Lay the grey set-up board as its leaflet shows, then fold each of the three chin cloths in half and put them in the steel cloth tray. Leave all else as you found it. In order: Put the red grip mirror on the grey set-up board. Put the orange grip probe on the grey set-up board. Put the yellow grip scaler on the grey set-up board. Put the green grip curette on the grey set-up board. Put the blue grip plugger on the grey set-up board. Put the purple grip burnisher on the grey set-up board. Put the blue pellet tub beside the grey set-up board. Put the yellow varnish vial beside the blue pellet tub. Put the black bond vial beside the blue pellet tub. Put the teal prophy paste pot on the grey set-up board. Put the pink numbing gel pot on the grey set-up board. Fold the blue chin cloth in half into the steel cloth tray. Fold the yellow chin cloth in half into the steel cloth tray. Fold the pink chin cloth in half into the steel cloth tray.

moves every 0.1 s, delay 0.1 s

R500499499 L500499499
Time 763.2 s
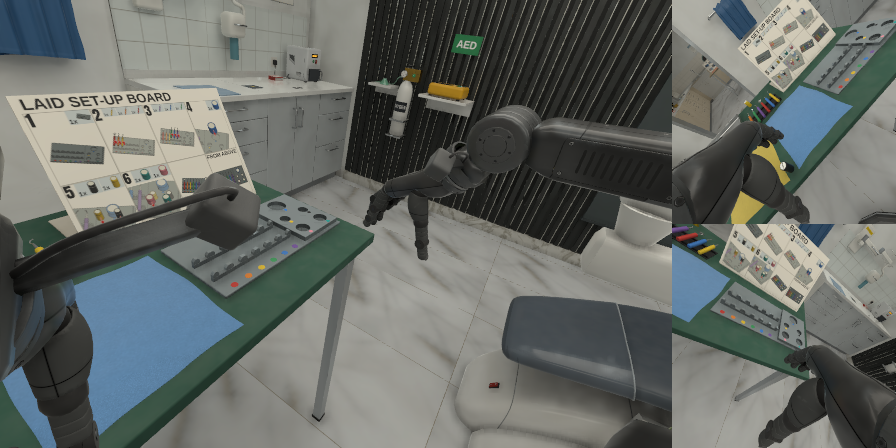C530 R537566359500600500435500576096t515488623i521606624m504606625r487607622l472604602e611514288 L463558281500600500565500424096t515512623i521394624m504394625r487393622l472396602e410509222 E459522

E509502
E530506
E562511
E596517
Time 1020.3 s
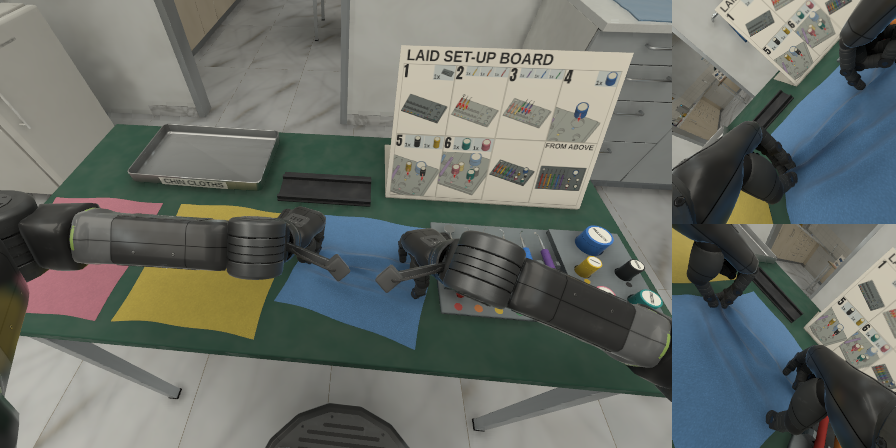C551 R536623318500600501484499599038t515510625i515583626m506544575r490540566l479539559e613595268 L492623332501599512464511407000t517471623i522457623m506459622r490457556l478458551e403571302 E506549

hold
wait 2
Rt500504500i500495500
hold
Ri500495500
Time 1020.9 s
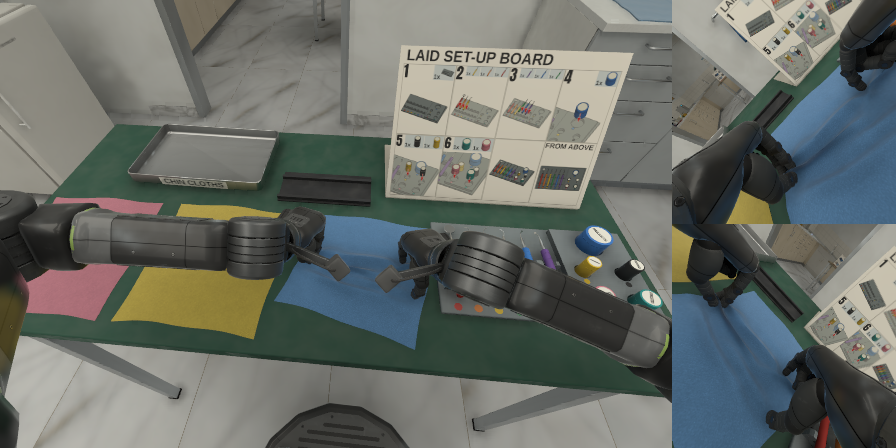C551 R536623318500600501484499599036t515511625i515580626m506544575r490540566l479539559e613595268 L492623332501599512464511407000t517471623i522457623m506459622r490457556l478458551e403571302 E506549

Rt500504500i500495500
Ri500495500
Rt501500500i500495500
Ri500494500
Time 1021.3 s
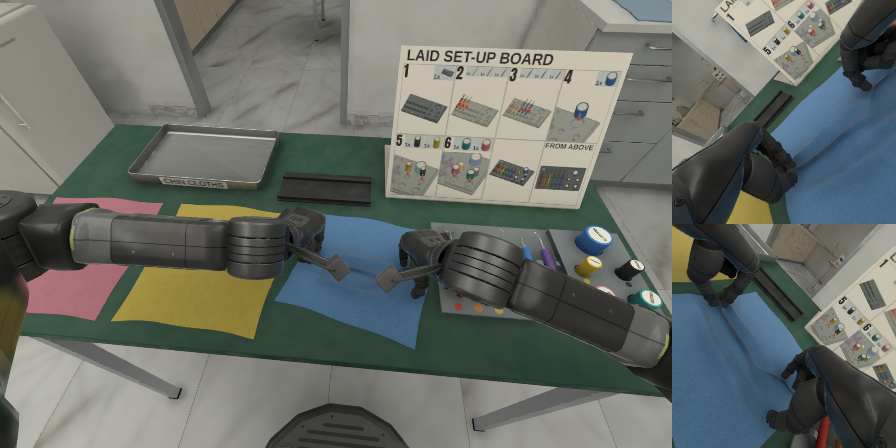C551 R536623318500600501484499599033t515511625i515575626m506544575r490540566l479539559e613595268 L492623332501599512464511407000t517471623i522457623m506459622r490457556l478458551e403571302 E506549

Ri500494500
Ri500494500
Ri500493500
Ri500493500
Ri500491499
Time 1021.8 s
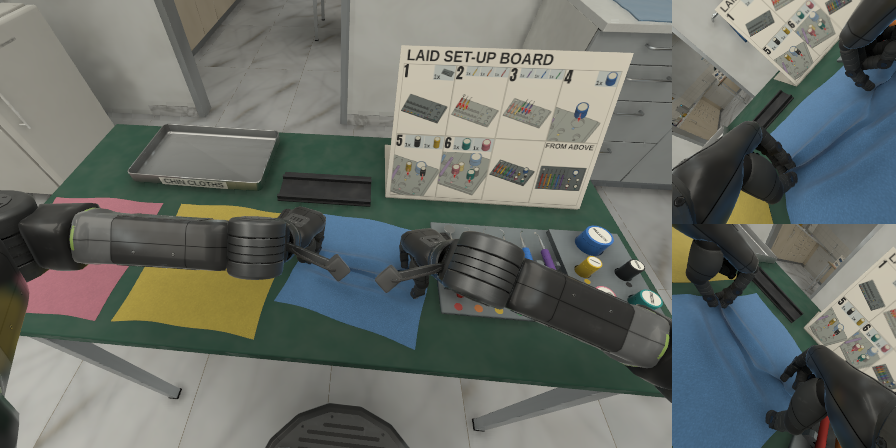C551 R536623319500600501484499599031t515511625i515570626m506544575r490540566l479539559e613595268 L492623332501599512464511407000t517471623i522457623m506459622r490457556l478458551e403571302 E506549

Ri501490499
Ri501491499
Ri501492499
Ri501492499
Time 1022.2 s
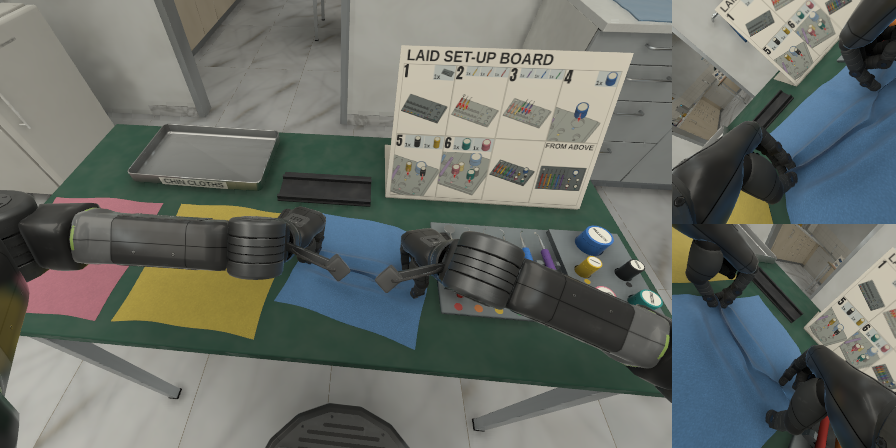C551 R536623319500600501484499599027t515511625i516562626m506544575r490540566l479539559e613595267 L492623332501599512464511407000t517471623i522457623m506459622r490457556l478458551e403571302 E506549

Ri501493500
Ri501493500
Rt500506500i501494498
Rt500514499i502486495m500500498r500500499l500500499
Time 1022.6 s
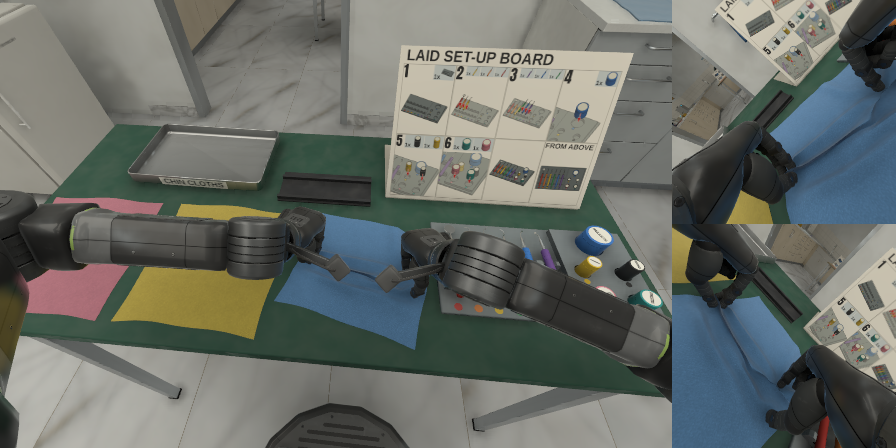C551 R536623319500600501484499599024t515511625i516558627m506544575r490540566l479539559e613595268 L492623332501599512464511407000t517471623i522457623m506459622r490457556l478458551e403571302 E506549

Rt501520497i503481493m500500497r500500497l501500497
Rt501521497i503485494m500500497
Rt501514497i502489496m500500497r500500497l501501497
Rt500510498i500492497m500500497r500500497
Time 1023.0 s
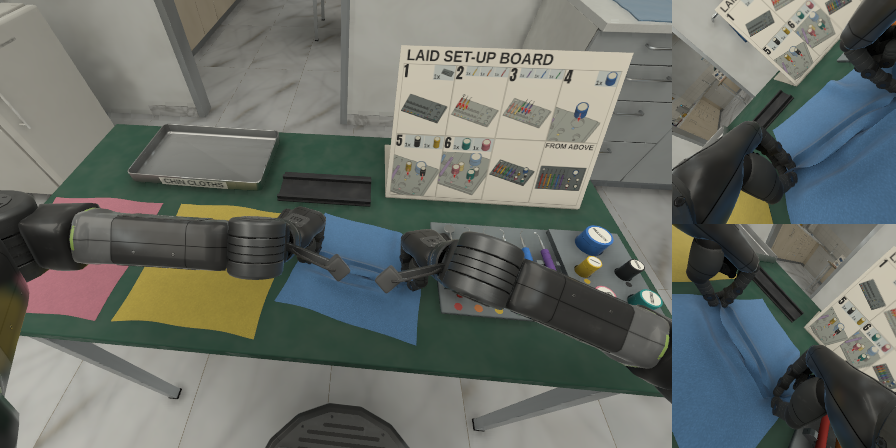C551 R536623318500600501484499599000t516530623i521540621m506544571r490540563l479539557e613595267 L492623332501599512464511407000t517471623i522457623m506459622r490457556l478458551e403571302 E506549

Rt501508498i500493497m500500497l500500498
Rt502512497i502491495m500500497r500500497l500500498
Rt502514496m500500497l500501498
Rm500500497r500501497l500501498
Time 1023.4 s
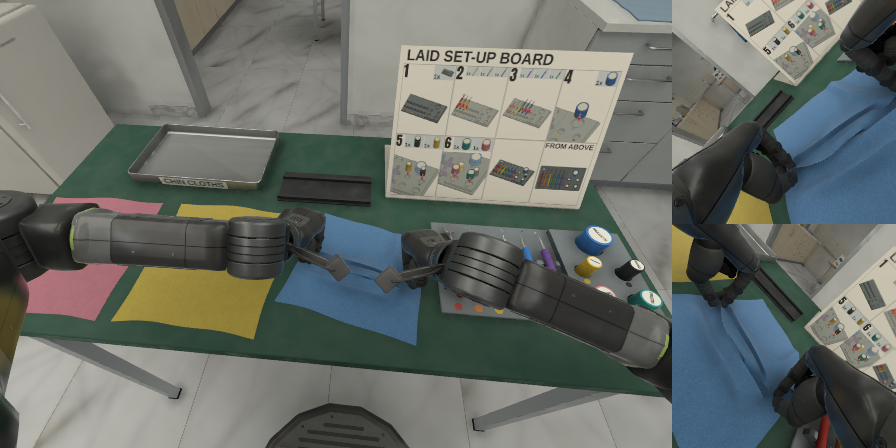C551 R536623318500600501484499599000t514531623i519539621m506544567r490540559l479540554e613595268 L492623332501599512464511407000t517471623i522457623m506459622r490457556l478458551e403571302 E506549

Rm500500497l500501498
Rm500500497
Rm500501498r500501499l500501499
hold
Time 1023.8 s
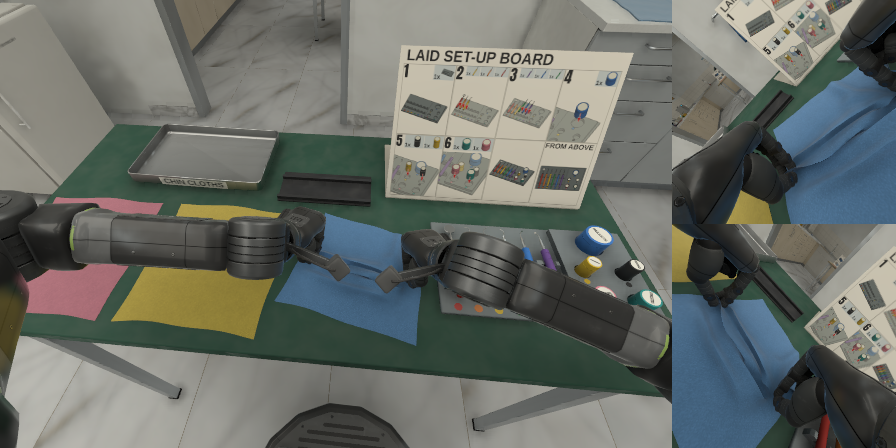C551 R536623318500600501484499599000t514532623i519540621m506544563r490541557l478541551e613595268 L492623332501599512464511407000t517471623i522457623m506459622r490457556l478458551e403571302 E506549

Rr500501499
Rr499501499
Rr499501499
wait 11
R500499500 L500499500
R500497500 L500497500
R500494500 L500494500
R500491499 L500491499
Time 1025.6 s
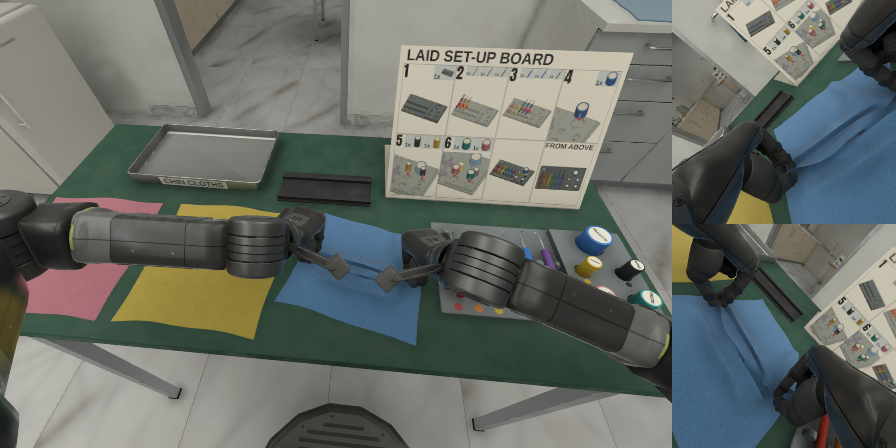C551 R536623318500600501484499599000t513532623i519540621m506545563r489543556l478542551e613595268 L492622332501599512465511407000t517471623i522457623m506459622r490457556l478458551e403571302 E506549

R500489499 L500489499
R500489499 L500489499
R499489499r500501500 L500489500
R499489499 L500489500
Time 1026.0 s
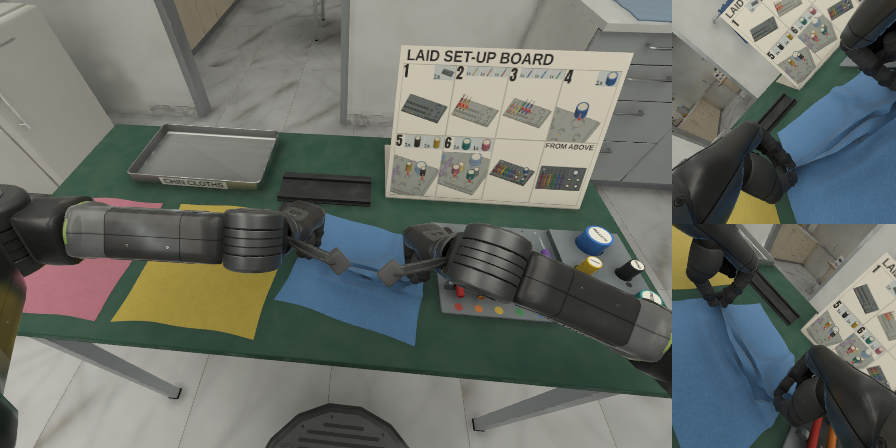C551 R536619318500600501484499599000t513532623i519540621m506545563r489543556l478542551e612594269 L492618331501599512464511407000t517471623i522457623m506459622r490457556l478458551e403570302 E506549

R500490500 L500490499
R500492500i501494497 L500492499
R500494499 L500494499
R500496499t503510498i501497499m500501499r500501499l500501499 L500496499
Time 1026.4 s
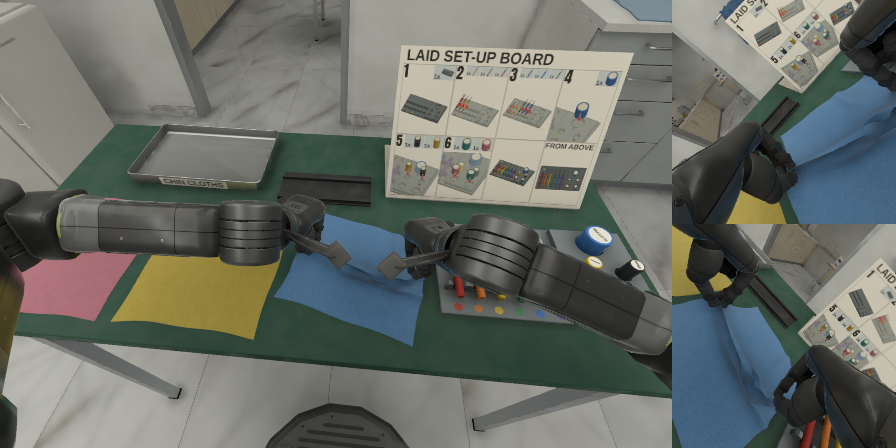C551 R536615318500600501484499599000t513532623i519541622m506545563r490543556l478542551e612593271 L492615332501599512465511407000t517471623i522457623m506459622r490457556l478458551e403568303 E506549

Rt502500501i499505502m500501498r500501498l500501498
Rt502498501i499505502m500500501r500499501l501500501
Rm500499503r500498503l501498503
Rt501502499i500499499m500499505r500498504l501498504
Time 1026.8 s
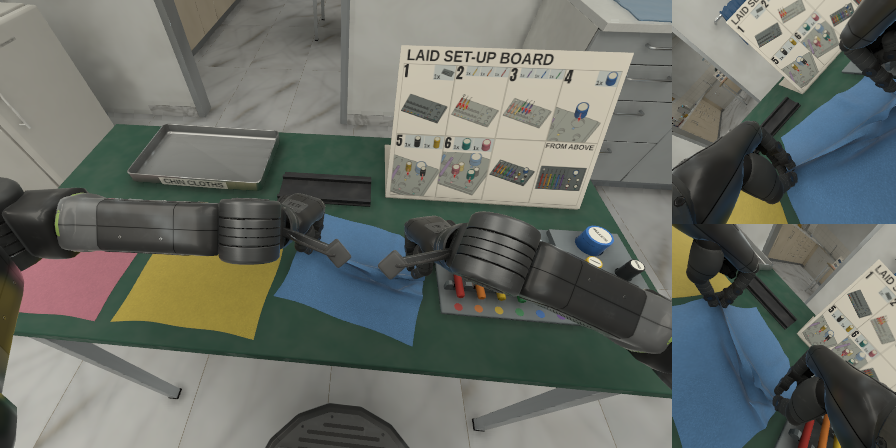C551 R536615318500600501484499599000t515532624i518546624m506545563r490543556l478542551e612592271 L492614331501599512464511407000t517471623i522457623m506459622r490457556l478458551e403567303 E506549

Rt501509497i501492496
Rt501513496i502488494m501500500r500501500l501500500
Rt501508498i501494497m500500497r500501497l500501498
Rt500498502i499508503m500499508r500498507l500498506
Rt500501502
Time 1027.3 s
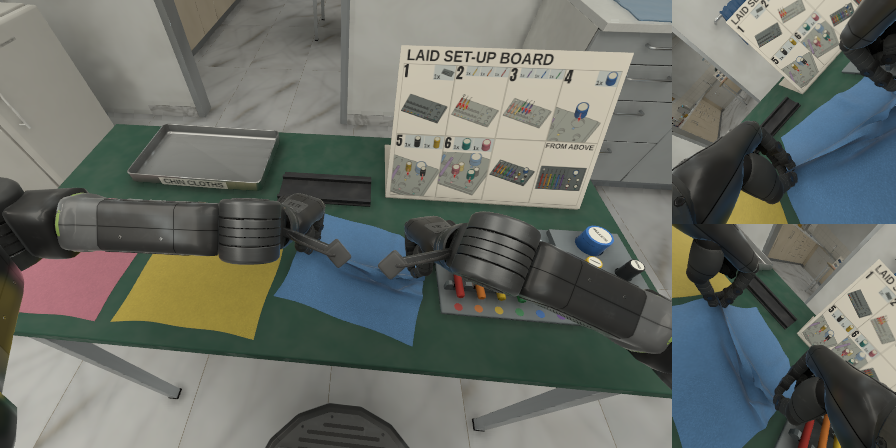C551 R536615318500600501484499599000t515534623i518544623m507545565r490542558l479541553e612592271 L492614331501599512464511407000t517471623i522457623m506459622r490457556l478458551e403567303 E506549

R500497500t500502501r500499507 L500497499
R500495500t500505500 L499494499
R500490501501500499500t500506500 L499489498499500500500
R500485502t500505500i500499500 L499485497498500500500
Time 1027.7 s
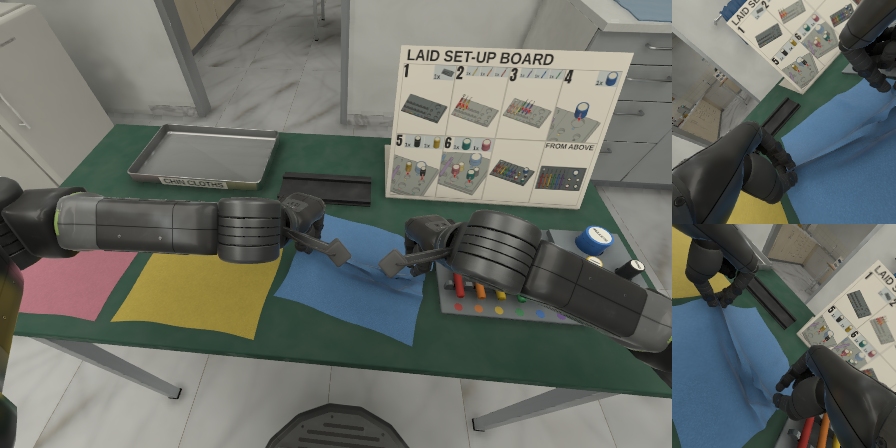C551 R536614319500600501484499599000t515536624i517552626m506543574r490540566l478539560e612592271 L492613331501599512464511407000t517471623i522457623m506459622r490457556l478458551e402567303 E506549

R500481503502500500500t500505500 L500481496498500500500e499487503
R500479504502500500500t501505498i501493498 L500479496498500500500e499486503
R500484502t501509497i501490497m500500497r500500497l501501498 L500484497498500500500e500490502
R500491501t501505498i500495498l501501497 L500492498e500495501
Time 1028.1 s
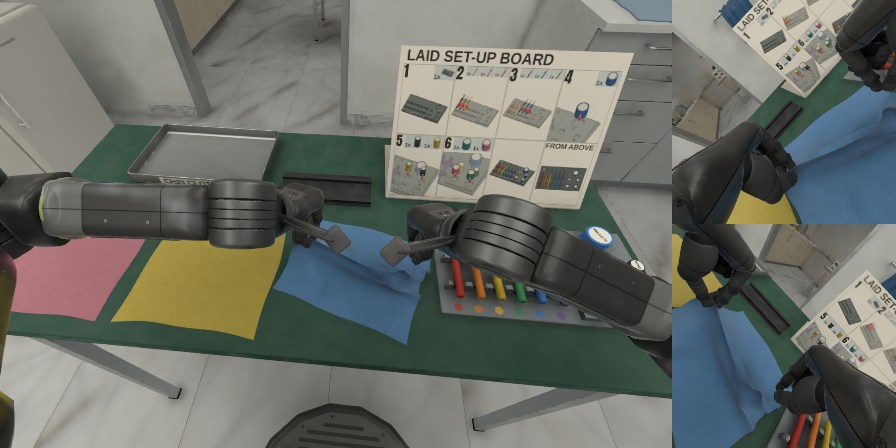C551 R536607320500600503484497599000t515540625i517551626m506543574r490540566l478539560e611589275 L491607330501600509464509407000t517471623i522457623m506459622r490457556l478458551e402563304 E506549

Rm500500497r500500497
Rt501504499m500500497r500500497l500500498 L500499499
Ri501496499 L500499499
Rt501500500i500502501m500500501r500501499
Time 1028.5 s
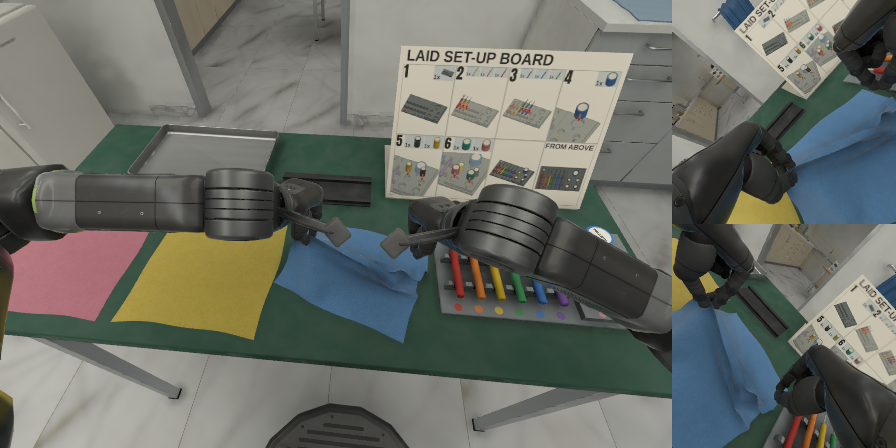C551 R536605320501600503484497599000t515540624i517551625m506544570r490540562l479539556e611588276 L491605330501600508464508407000t517471623i522457623m506459622r490457556l478458551e402561304 E506549

Rt500485503i500519504m499498516
Rt500471503i500538502m498518543r500500502
Rt500457499i504545498m500552550l500500502
Rt501468498i505535495m501562534r500500502l500500503
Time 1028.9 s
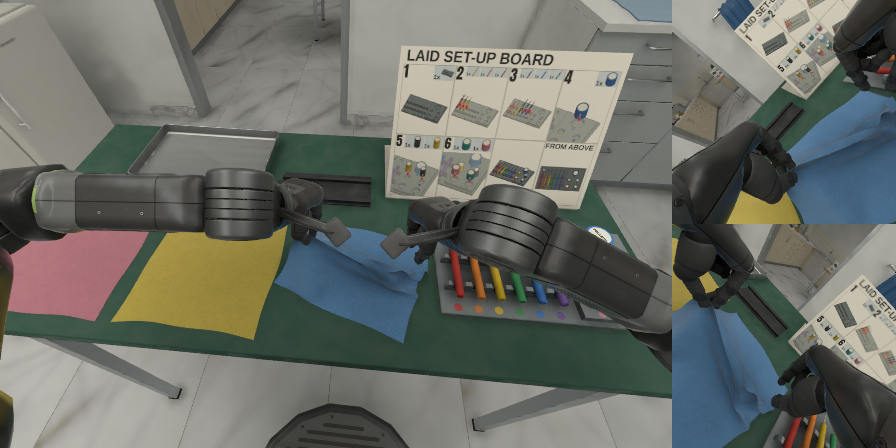C551 R536605321501600503484497599017t515526627i516571629m505544591r490541562l479539556e611588276 L491605330501600508464508407000t517471623i522457623m506459622r490457556l478458551e402561304 E506549

Rt500476496i506518496r500500502
Rt500488497m501516500r500500502l500500502
Rm500505499r500500502
Rt500504501i501498501m500499500
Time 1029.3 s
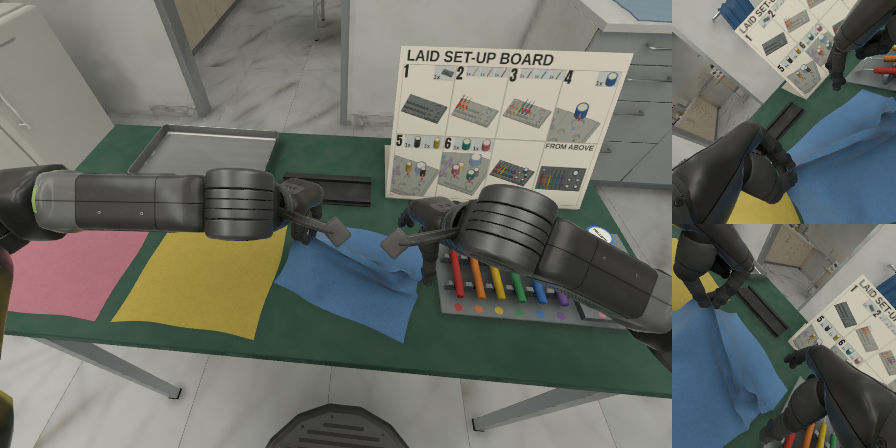C551 R536605321501600503484497599096t515490624i523606624m506604625r490541565l478539559e611588276 L491605330501600508464508407000t517471623i522457623m506459622r490457556l478458551e402561304 E506549

R500500500t500511501i500493501m500493500 L500500499
R501501500t500515501i500488501m500488500
R502503501500500499500t500512500i500490500m500488500 L500502499
R503506503499500498500t500511500i500494499m500488500 L500504499
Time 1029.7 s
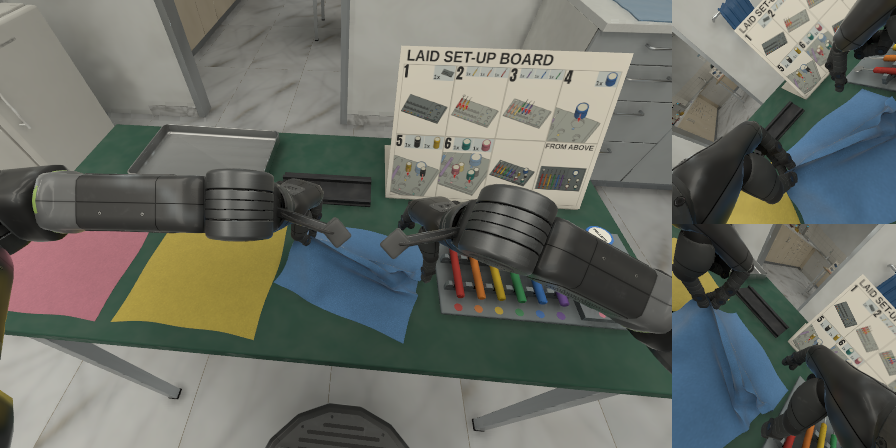C551 R536606321501600503484497599083t515499625i523598627m506598625r490541566l478539559e611589275 L491605330501600508464508407000t517471623i522457623m506459622r490457556l478458551e402562304 E506549

R503507504499500498500t500506500i500492499m500488500 L500506499
R503507505499500498500t500507500i500489500m500489500 L500506499
R503508504500500498500t500505500i500489500m500495500 L500506498499500500500
R503508504500500497500i500495500m500497500 L500506498
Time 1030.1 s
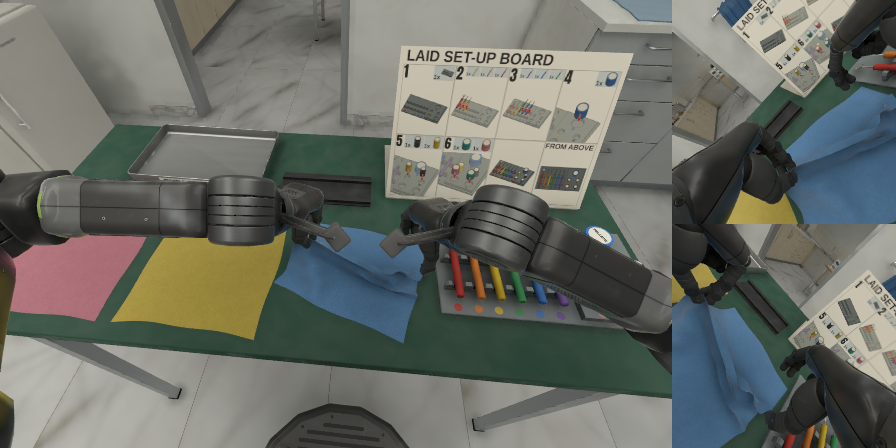C551 R538608323503600502484499599059t515510624i523585625m506582625r490541566l478539559e611589275 L491607330501600508465508407000t517471623i522457623m506459622r490457556l478458551e402563304 E506549

R504508504499500497500t500501500i500500499 L500506498
R504507505499500498500t500506499i500498499m500495499r500500499l501500499 L499506498
R504508504499500498500t500499500i501500500m500499500r500499500l501500500 L499505499
R503508504500500498500t500499500i500499500m500501500 L500505499499500500500
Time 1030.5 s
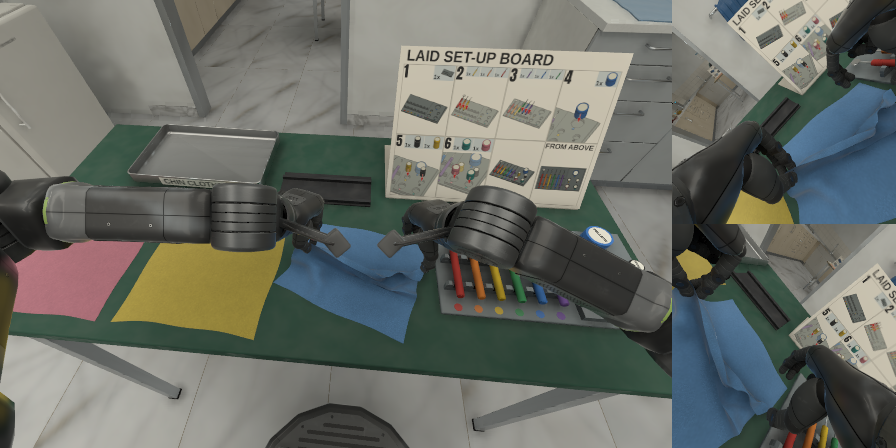C551 R540612325507600501484501599050t515515624i523580625m506579625r490541566l478539559e611589275 L491610329501600507464507407000t517471623i522457623m506459622r490457556l478458551e402565303 E506549

R502508503500500498500t500498500r500500501 L500505499
R502508502i500499500 L500506498
R501508501 L500506498
R501509500 L500506498
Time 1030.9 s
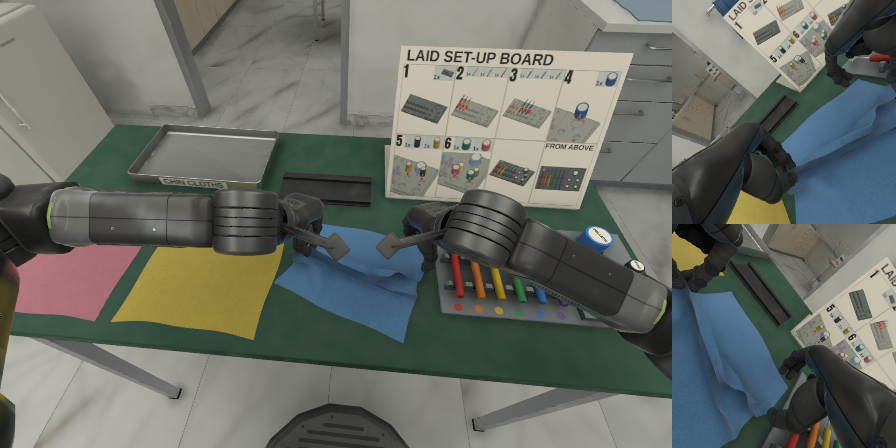C551 R541616326510600500484501599051t515514624i524579625m506579625r490540566l479539559e611590274 L491613329501600506464506407000t517471623i522457623m506459622r490457556l478458551e402566303 E506549

R500509500 L500505499
R500508499 L500504499499500501500
R500505499 L500503499
R500502499 L500502499500500500500
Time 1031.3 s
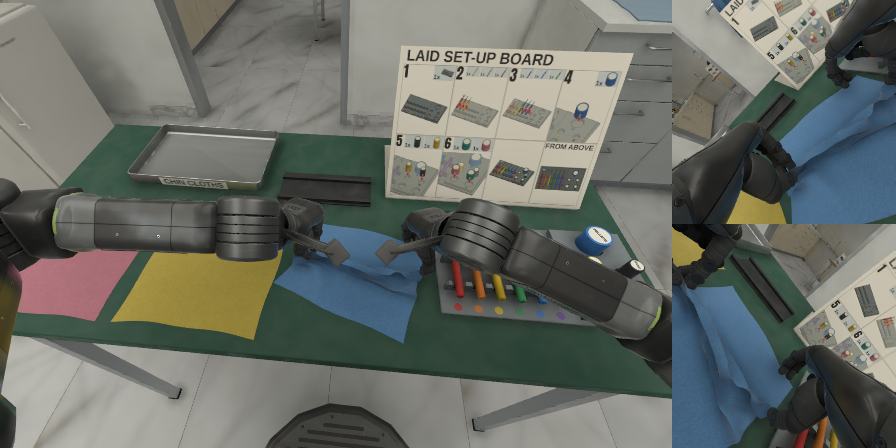C551 R541620327510600500484501599050t515514624i524579625m506579625r490540566l479539559e611592272 L491616329501600506464505407000t517471623i522457623m506459622r490457556l478458551e402567303 E506549

hold
hold
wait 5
R500500499
hold
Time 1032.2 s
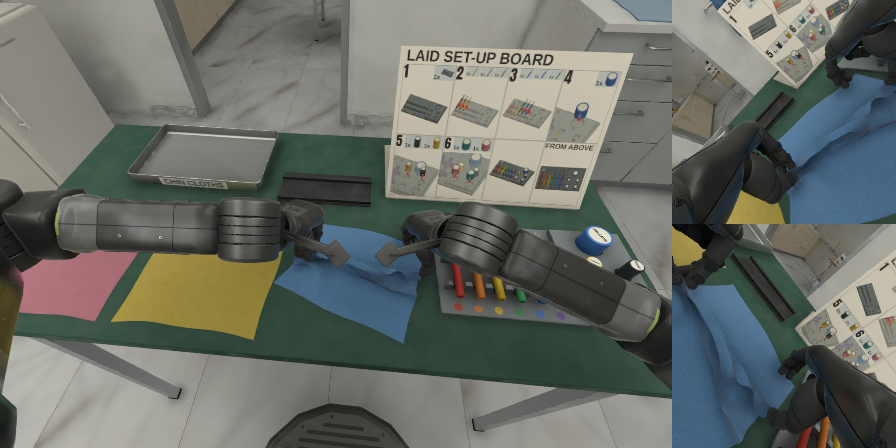C551 R541621327510600500484501599050t515514624i524579625m506579625r490540566l479539559e611592272 L491616329501600505464505407000t517471623i522457623m506459622r490457556l478458551e402568303 E506549

R500502499
R500503499
R500503499
R500502499
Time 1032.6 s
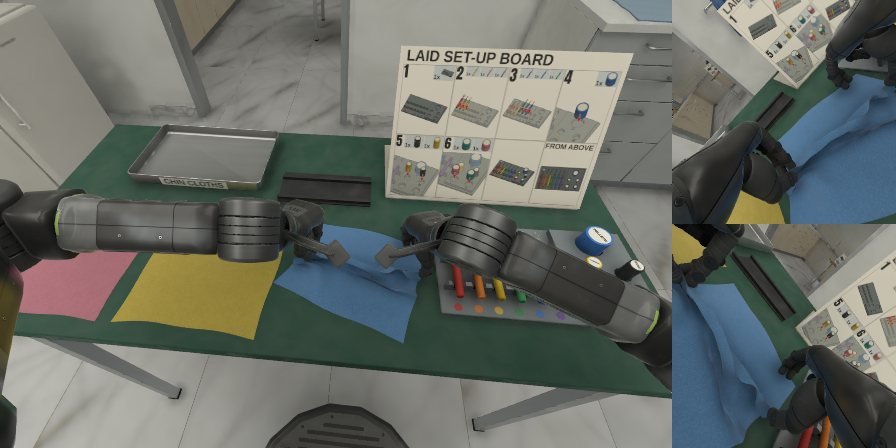C551 R541622327510600500484501599050t515514624i524579625m506579625r490540566l479539559e611593272 L491616329501600505464505407000t517471623i522457623m506459622r490457556l478458551e402568303 E506549

R500501499
hold
R500500499
Rt500501500
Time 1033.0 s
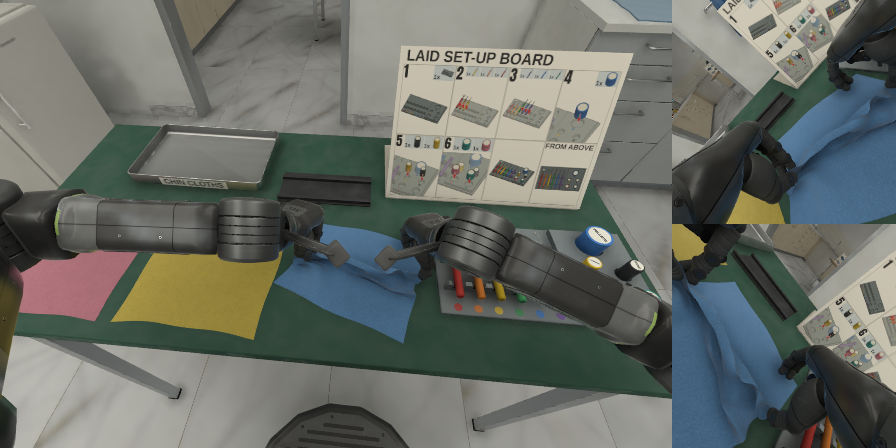C551 R541623326510600500484501599051t515514624i524579625m506579625r490540566l479539559e611593271 L491616329501600505464505407000t517471623i522457623m506459622r490457556l478458551e402568303 E506549

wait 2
R501499500
R501499502
R501499505
R501499507t500501500
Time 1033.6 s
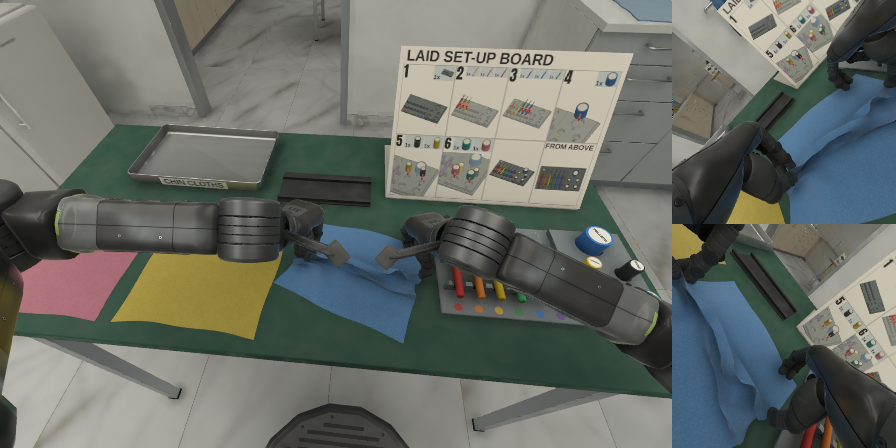C551 R541623327510600500484501599050t515514624i524579625m506579625r490540566l479539559e611593271 L491616329501600505464505407000t517471623i522457623m506459622r490457556l478458551e402568303 E506549

R502499508t500500501
R502499509
R502499509
R502499509t500500499
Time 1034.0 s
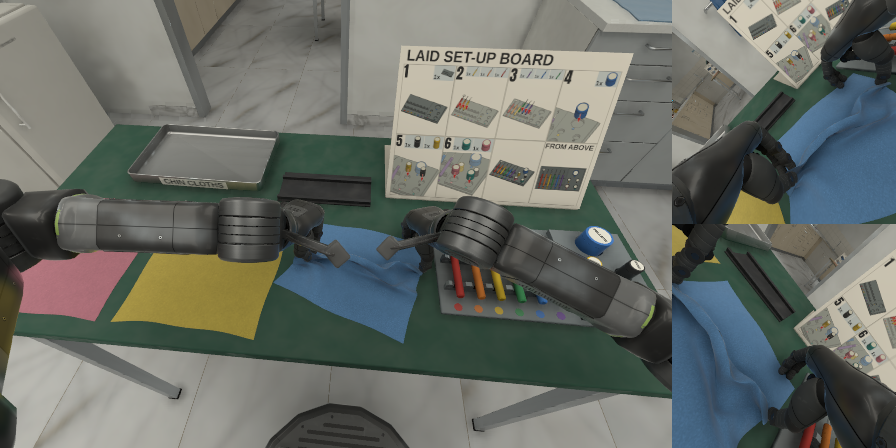C551 R542623331510600500484502599050t515514625i524579625m506579625r490540566l479539559e611592272 L491616329501600505464505407000t517471623i522457623m506459622r490457556l478458551e402568303 E506549

R501499508t500500499
R501499508
R502499508
R503499509i500501500
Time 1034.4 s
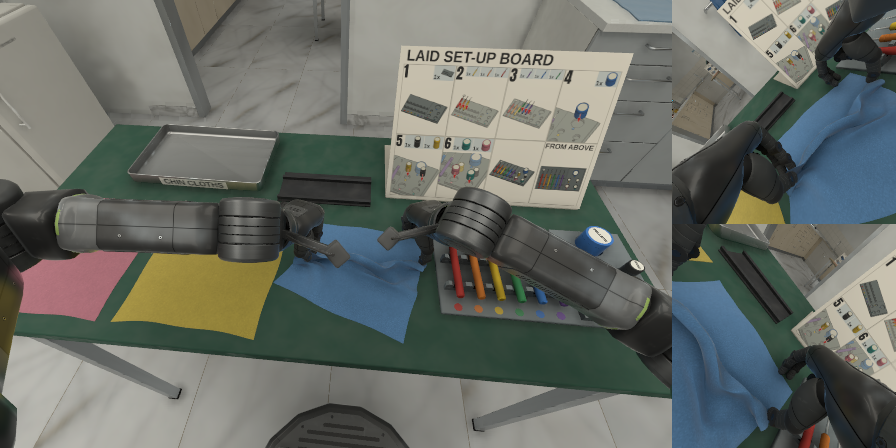C551 R543623335510600500484501599050t515514624i524579625m506579625r490540566l479539559e610592273 L491616329501600505464505407000t517471623i522457623m506459622r490457556l478458551e402568303 E506549

R502499509
R502499509
R502499509
R502499508e500495504
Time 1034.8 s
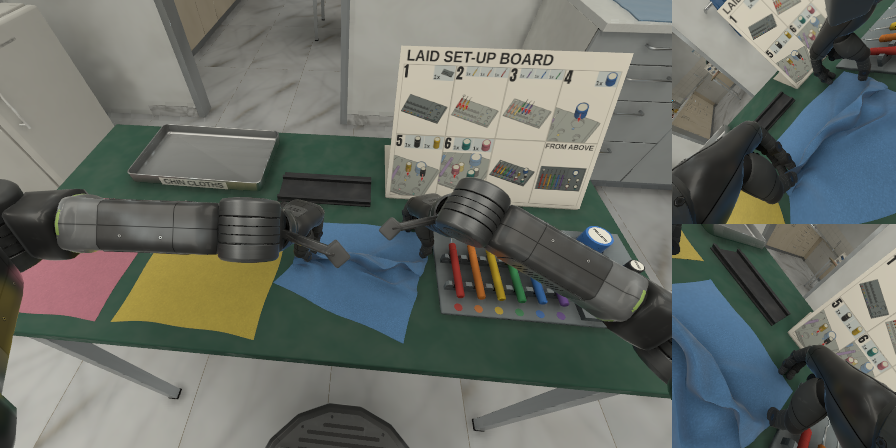C551 R544623339510600500484501599050t515514624i524579625m506579625r490540566l479539559e609591274 L491616329501600505464505407000t517471623i522457623m506459622r490457556l478458551e402568302 E506549

R502499507i500501501
R502499506
R501500504
hold
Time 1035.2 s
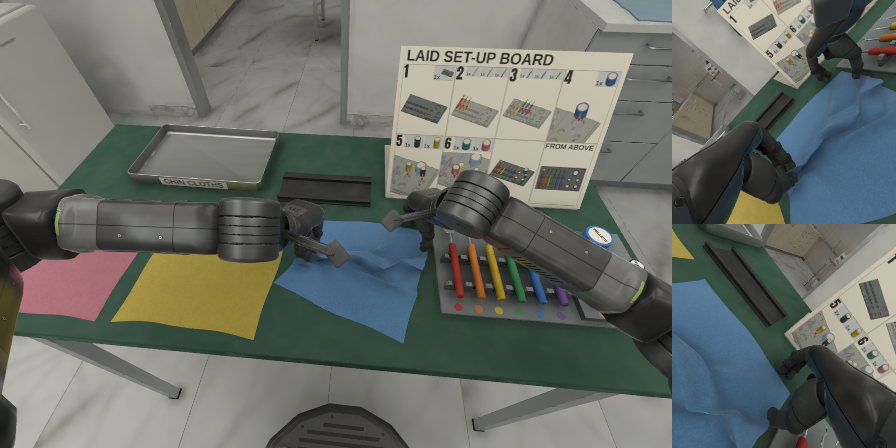C551 R544623342510600500484501599050t515514624i524579626m506579625r490540566l479539559e609590276 L491616329501600505464505407000t517471623i522457623m506459622r490457556l478458551e402568302 E506549

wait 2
R500498500i500502499
R500496500
R500492500500500499500
R500488499
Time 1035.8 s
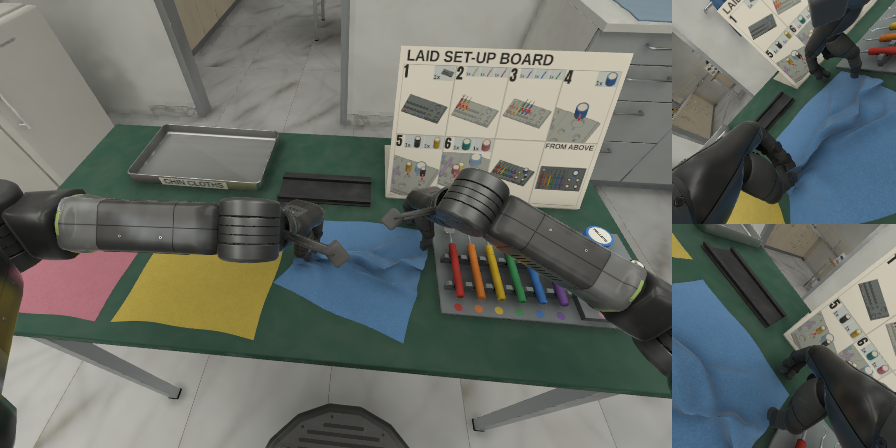C551 R544622343510600500484501599050t515514624i524580625m506579625r490540566l479539559e609590276 L491616329501600505464505407000t517471623i522457623m506459622r490457556l478458551e402568302 E506549

R499487498i500499500
R499489496
R498493492
R498496489
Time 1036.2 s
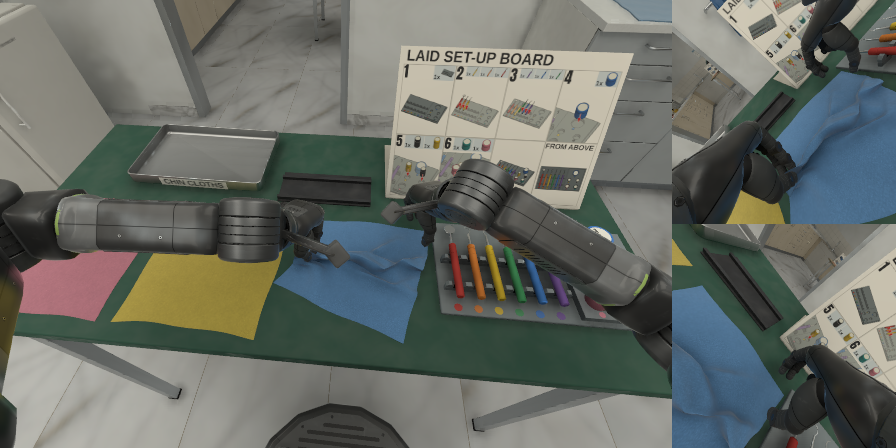C551 R544618342510599500484501599050t515514624i524579625m506579625r490540566l479539559e609588277 L491616329501600505464505407000t517471623i522457623m506459622r490457556l478458551e402568302 E506549

R497499487
R498499487
R497499487499500500500
R498499487
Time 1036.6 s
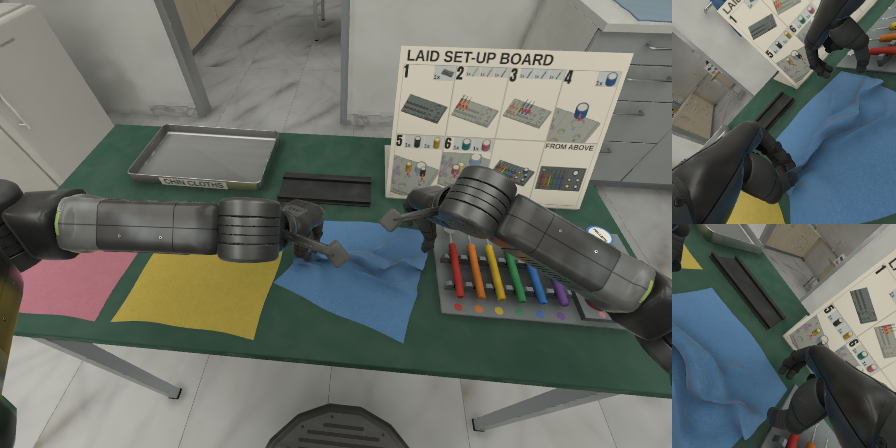C551 R543618337510599500484501599050t515514624i524579625m506579625r490540566l479539559e610589276 L491616329501600505464505407000t517471623i522457623m506459622r490457556l478458551e402568302 E506549

R497501488
R498504491
R499507494
R500510497
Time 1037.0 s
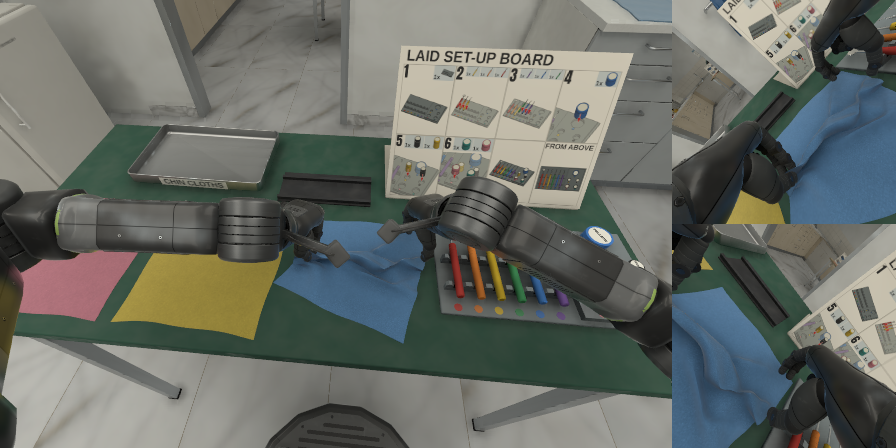C551 R542618333510599500484502599050t515514624i524579625m506579625r490540566l479539559e610590275 L491616329501600505464505407000t517471623i522457623m506459622r490457556l478458551e402568303 E506549

R500510499
R500508499
R500505499
R500503499
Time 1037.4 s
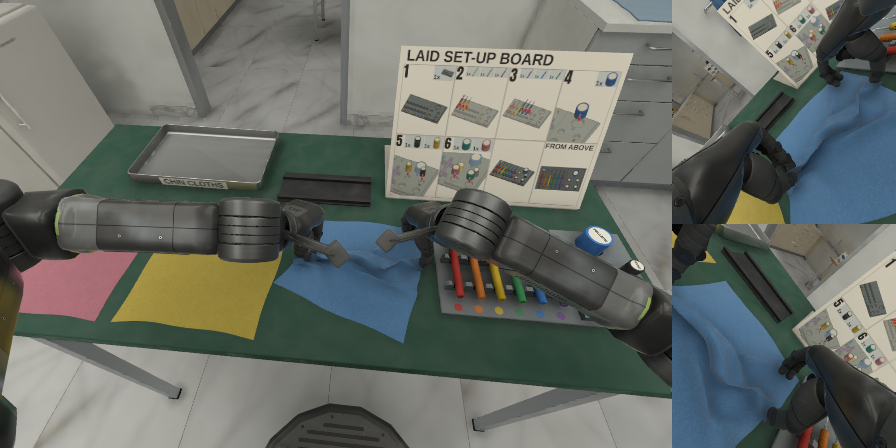C551 R542623332510599499484502599050t515514624i524579625m506579625r490540566l479539559e610592273 L491616329501600505464505407000t517471623i522457623m506459622r490457556l478458551e402568302 E506549

hold
Ri500501501
hold
hold
R500502500
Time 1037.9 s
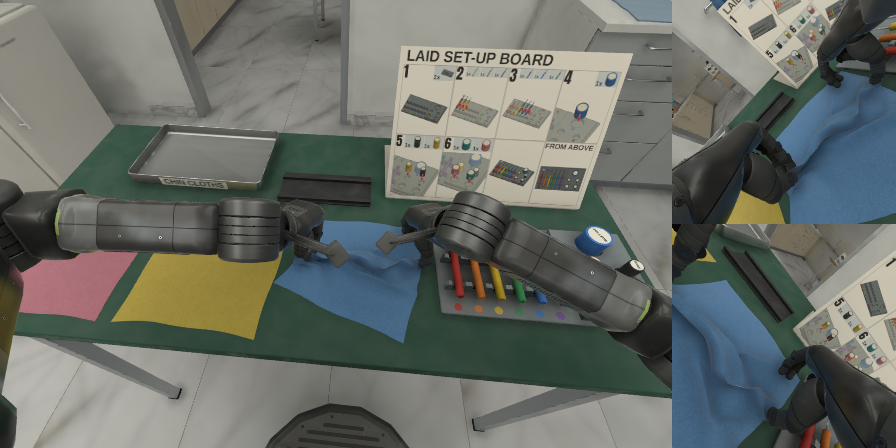C551 R542623333510599500484502599050t515514624i524578625m506579625r490540566l479539559e610592273 L491616329501600506464505407000t517471623i522457623m506459622r490457556l478458551e402568303 E506549

R501502501
R501502503
R502502506i500503500
R502502507
R503501508i500506501 L500499500
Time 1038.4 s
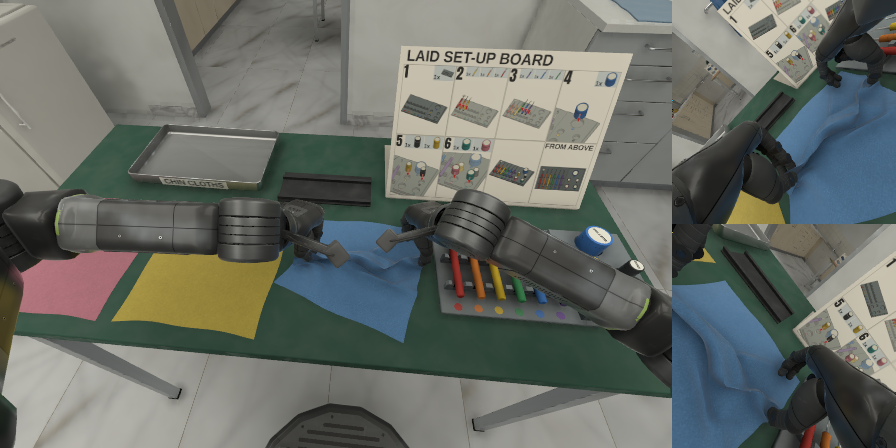C551 R542623334510600500484502599048t515514624i524575625m506579625r490540566l479539559e610592274 L491616329501600506464505407000t517471623i522457623m506459622r490457556l478458551e402568303 E506549

R503501508i500508501
R503501508
R502502507i501508501
R502502507i501508501
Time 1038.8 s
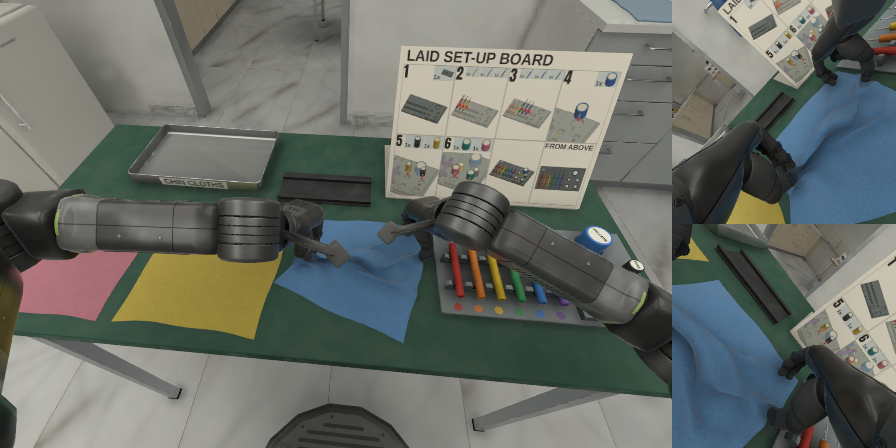C551 R543623337510599500484502599049t515514624i523576625m506579625r490540566l479539559e610591275 L491616329501600506464505407000t517471623i522457623m506459622r490457556l478458551e402568303 E506549

R502502508i501509500
R503502509i500510500
R503502508
R502502506i500509500
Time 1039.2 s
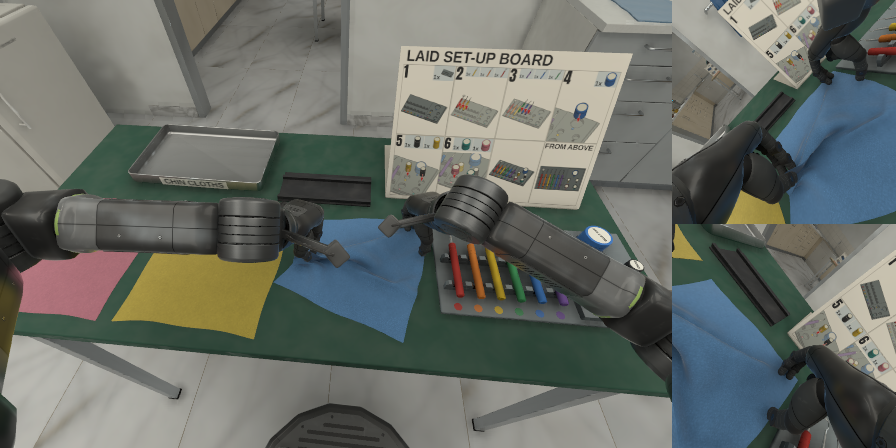C551 R543623340510600500484502599050t515514624i524578625m506579625r490540566l479539559e609591276 L491616329501600506464505407000t517471623i522457623m506459622r490457556l478458551e402568303 E506549

R502501504
R501501503i500509501
hold
Ri500506501
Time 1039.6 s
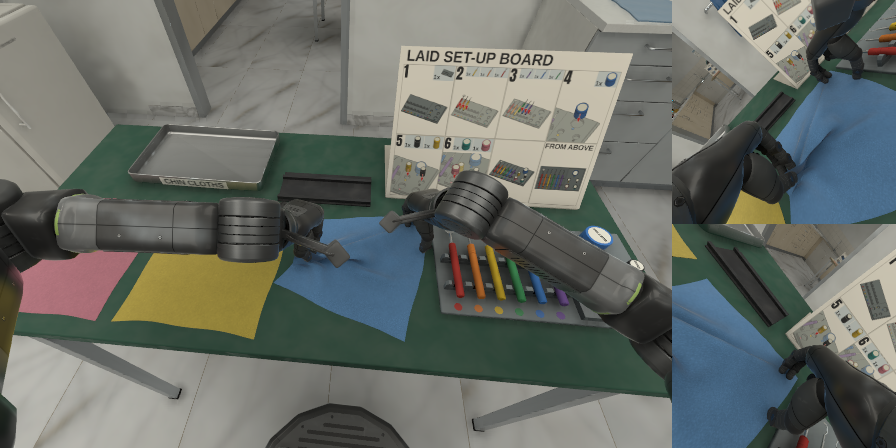C551 R544623342510599500484502599051t515514624i524581625m506579625r490540566l479539559e609591276 L491616329501600506465505407000t517470623i522457623m506459622r490457556l478458551e402568303 E506549

hold
hold
R501500501t500494500i500513499m500506500
R501496500t500493500i500515499m500507500 L500499500500501500500
R500491499i500513498 L500499500500503500500
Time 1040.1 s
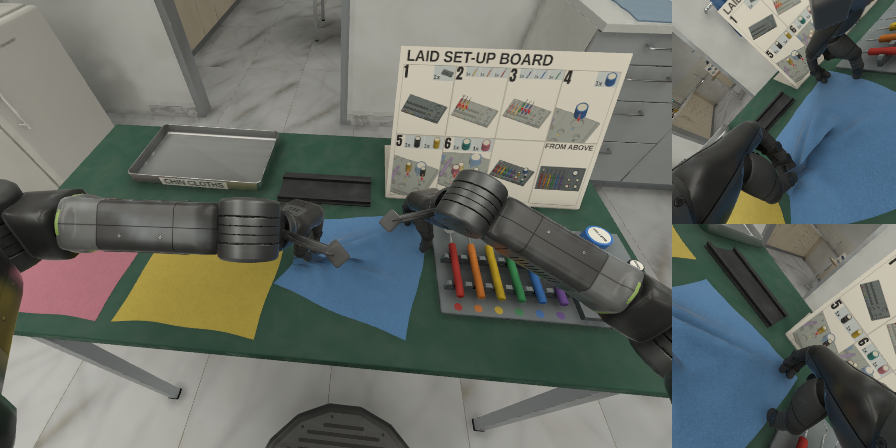C551 R544623342510599500484502599059t515511624i524587626m506583625r490540566l479539559e609591276 L491616329501600506464505407000t517470623i522457623m506459622r490457556l478458551e402568303 E506549

R498486497500501500500i500501499e500493505 L500499500500504500500
R495489491501502500500i500493500e499495504 L499499499500505500500
R492494485501503500500i500492501 L499499498500505500500
R491498482501503499500 L499499498500505501500
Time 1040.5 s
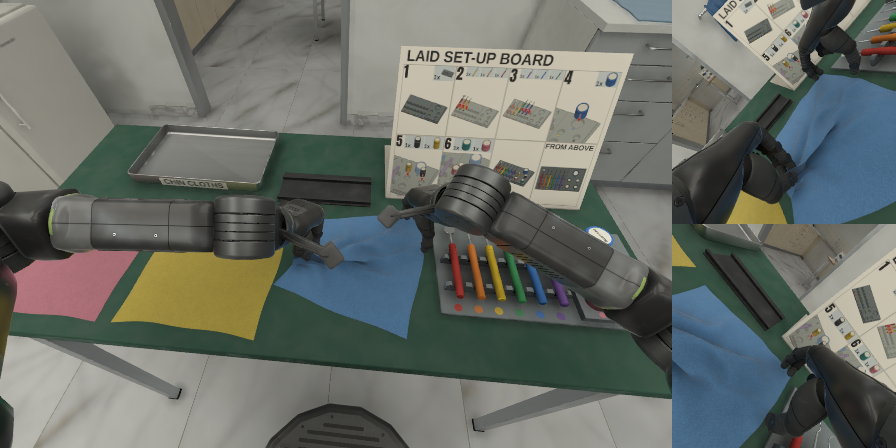C551 R543619339510599500486501599066t515507624i524590625m506586625r490540566l479539559e609589277 L491616329501600505459505409000t517470623i522457623m506459622r490457556l478458551e401567302 E506549

R490500482501504499500 L500499499500505501500
R490500482501504500500 L500499500500505500500
R490500481501503500500 L500499500500505500500
R490500481500503500500 L500499499500505500500
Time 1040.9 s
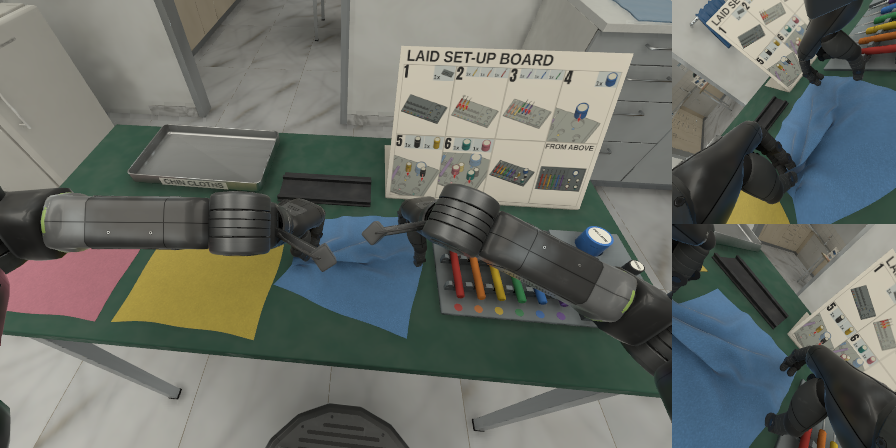C551 R539619332511599501491500600064t515507624i524586625m506586625r490540566l479539559e607591277 L491616329500600505452505412000t517470623i522457623m506459622r490457556l478458551e399566301 E506549

R491501481500504500500 L500499499500505500500
R492503483501504500500 L499499499500505500500
R493505486 L499499500500505500500
R496508492500501500500 L500500500500504500500e497495499
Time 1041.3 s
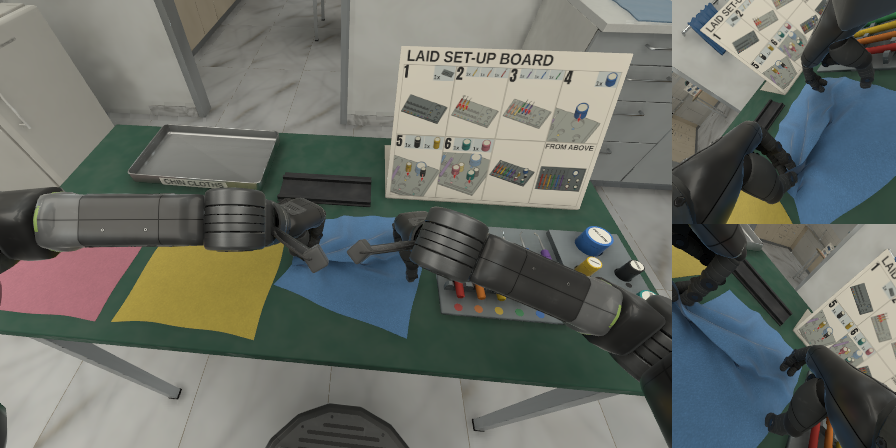C551 R535620325511599502496499600064t515507624i524586625m506586625r490540566l479539559e604595277 L491616329501600505446505416000t517470623i522457623m506459622r490457556l478458551e398566300 E506549

R499510496 L500499499500503500500
R500509499 L500499499500503500500
R501506499
hold
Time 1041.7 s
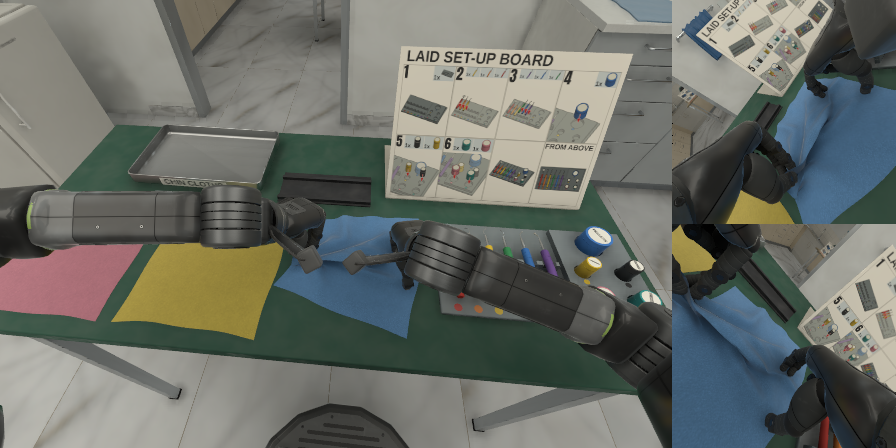C551 R534623324510599502497499600064t515507624i523586625m506586625r490540566l479539559e603597276 L491616329501600505442505419000t517470623i522457623m506459622r490457556l478458551e397564300 E506549

R501504499
hold
Rt501500501
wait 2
R501504499500500499500
